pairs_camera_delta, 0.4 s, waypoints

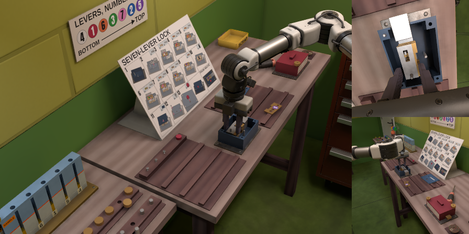R 183 33 1368, 4 81 58, 84 29 -46, 33. Base. Camera 882, -4 -81 -59

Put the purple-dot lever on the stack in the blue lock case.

position x=+0 y=-10 z=-6 grip=-3
